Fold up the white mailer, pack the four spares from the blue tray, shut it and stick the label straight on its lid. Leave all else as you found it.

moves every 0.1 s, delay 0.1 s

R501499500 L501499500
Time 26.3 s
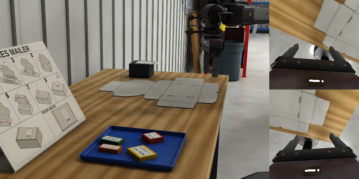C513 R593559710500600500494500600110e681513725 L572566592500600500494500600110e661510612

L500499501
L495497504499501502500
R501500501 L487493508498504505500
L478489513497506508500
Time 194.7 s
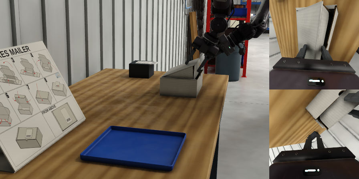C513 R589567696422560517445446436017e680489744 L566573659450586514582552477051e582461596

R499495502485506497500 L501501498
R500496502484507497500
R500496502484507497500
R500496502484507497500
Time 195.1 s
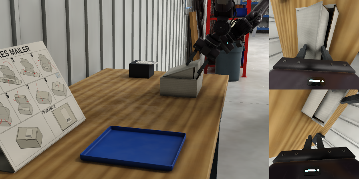C513 R588565698425566509437435457017e686484746 L566574659448584515581554477050e582464596

R500495502484507497500
R500495501484507497500
R499495502484507498500
R498495502485507498500
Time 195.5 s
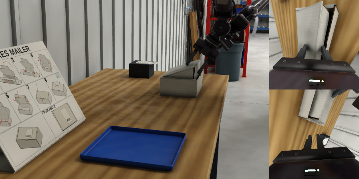C513 R588563699429570500431430481017e689481747 L566574659448584515581554477051e582464596

R499495501488505498500
hold
hold
hold
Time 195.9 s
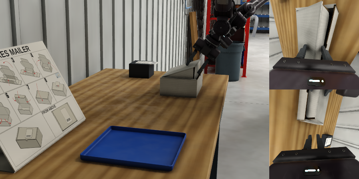C513 R587562700430571495429430495017e691479747 L566574659448584515581554477051e582464596

hold
hold
R499500498
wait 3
L500500499499500497528
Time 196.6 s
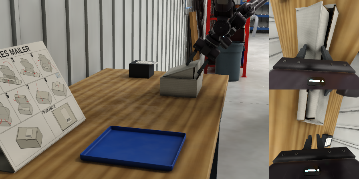C513 R587562700430571495429430495017e691479747 L566574658448584515581554477050e582464596

L501500499498501495500
L505501498498501492500
L508503497498500489500
L508502497497500488500
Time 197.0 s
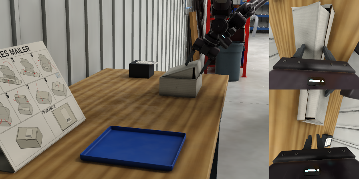C513 R587562700430571495429430494017e691479747 L567574658455588513584547475064e581463595

L508501498496500487500
L507502498496500486500
L506504498496500485500
L505507497496500486500
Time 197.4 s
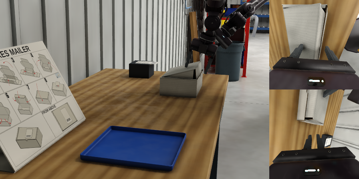C513 R587562700430571495429430494017e691479747 L570575657475597507593526473079e580464593

L505508498497500488500
L503508498498500492500
L502509498499500495500
L502509498499500497500e503504506
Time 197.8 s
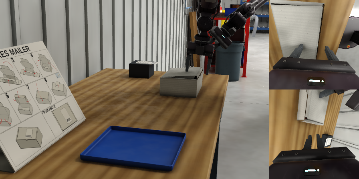C513 R587562700430571495429430494017e691479747 L571578657490599503596510472078e580467593

L501508498
L501507499
L501506499
L501505499
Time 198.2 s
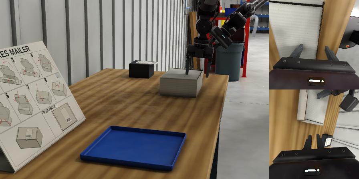C513 R587562700430571495429430494017e691479747 L572581657491600503596509472079e581468595

hold
L501505499
hold
L501502498500500498460
L499489495501499498460
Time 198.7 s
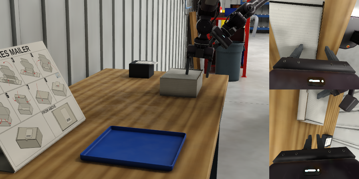C513 R587562700430571495429430494017e691480747 L572581657491600503596510472079e581468595

L497475491503498498460
L491473482507495497460
L487480473511492496462
L484483469513490496500
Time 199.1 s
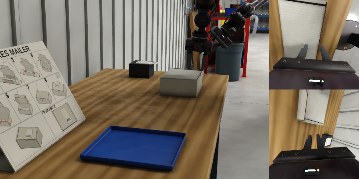C513 R587562700430571495429430495017e691479747 L568573652494599510597508479039e578464585

L483484469514490496500e498493441
L483485470514490496500
L483485471513490496500
L484485470513490495500
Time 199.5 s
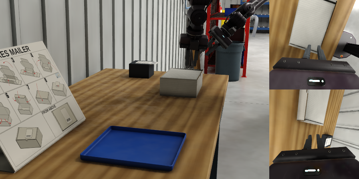C513 R587562700430571495429430494017e690478747 L560566638497595530600505496022e577461558

L484485472512491496500
L491491482508495498500
L498497494
hold
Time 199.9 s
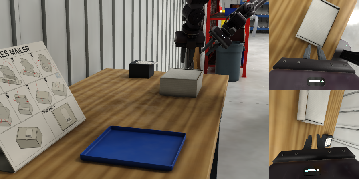C513 R587562699430571495429430494017e691479747 L555561629497590543600500506022e582462538

hold
hold
hold
hold
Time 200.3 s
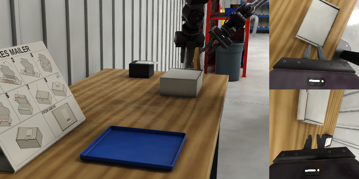C513 R587562700430571495429430495017e690479747 L555561630498590543600500506022e582462538

L500500498
hold
hold
hold
B501503498
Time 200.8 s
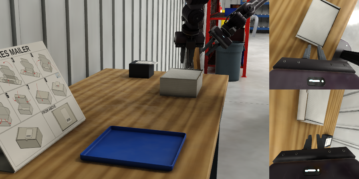C513 R587562700430571495429430494017e690479747 L555561629498590543600500506022e582462538

B502513494
B505527488
B507539482
B509548477
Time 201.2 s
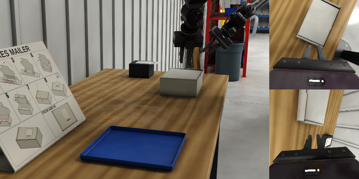C513 R586562698430571496429429496017e690479742 L553561628498591542600500504022e578462535

B511553475
B511553475
B510549477
B508541481
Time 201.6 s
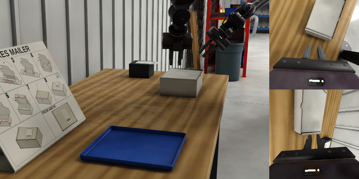C513 R580562685430571501429430500017e687479722 L542561617501590543600500498022e560462524

B506530486
B503516492
R503500502
hold
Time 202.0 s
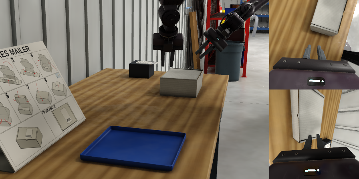C513 R575562676430571505429430504017e685479710 L534561611504590543600500492022e549462518

hold
hold
hold
hold
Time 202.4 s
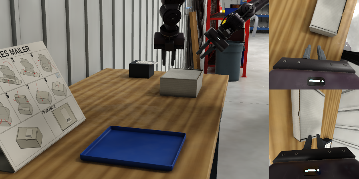C513 R576562678430571504429430504017e685479710 L535561613503590542600500492022e549462518

hold
hold
hold
hold
